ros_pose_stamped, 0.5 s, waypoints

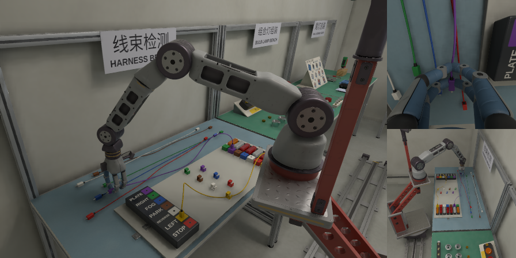R 821 137 843, 0 2 -100, -93 38 0, 0, tips 19 -4 146, 18 5 146, -18 11 145, -18 -12 145. Base. Camera 236 792 1527, 33 -84 -44, -93 -38 3
pose: {position: {x: 0.8214, y: 0.1367, z: 0.8432}, orientation: {x: -0.558, y: 0.830, z: 0.008, w: 0.008}}
gripper: {position: 0.0000}
thumb: {thumb_x: 0.0188, thumb_y: -0.0035, thumb_z: 0.1459}
index: {index_x: 0.0184, index_y: 0.0049, index_z: 0.1464}
middle: {middle_x: -0.0184, middle_y: 0.0109, middle_z: 0.1453}
ring: {ring_x: -0.0184, ring_y: -0.0116, ring_z: 0.1452}
base: {forward: 0.0000, left: 0.0000, turn_left: 0.000}

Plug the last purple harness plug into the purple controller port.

pose: {position: {x: 0.7805, y: 0.1350, z: 0.9589}, orientation: {x: -0.560, y: 0.827, z: -0.020, w: -0.037}}
gripper: {position: 0.0004}
thumb: {thumb_x: 0.0188, thumb_y: 0.0380, thumb_z: 0.1091}
index: {index_x: 0.0184, index_y: -0.0486, index_z: 0.0884}
middle: {middle_x: -0.0184, middle_y: -0.0418, middle_z: 0.0955}
ring: {ring_x: -0.0184, ring_y: 0.0408, ring_z: 0.0946}
base: {forward: 0.0001, left: 0.0000, turn_left: -0.001}
